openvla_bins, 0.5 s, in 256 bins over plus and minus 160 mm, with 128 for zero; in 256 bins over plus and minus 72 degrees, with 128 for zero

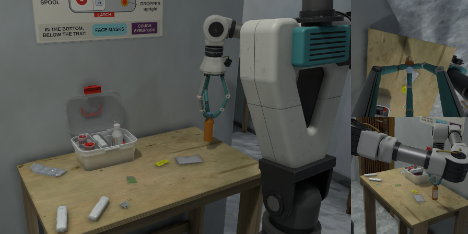R 118 -9 1248, -3 94 35, 25 35 -90, 17, tips 0 -15 199, 13 8 199, -12 7 199. Base. Camera 558, 3 -94 -35

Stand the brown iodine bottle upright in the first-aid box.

42 105 98 128 149 136 2 128 128 128 128 128 128 128 128 128 128 128 128
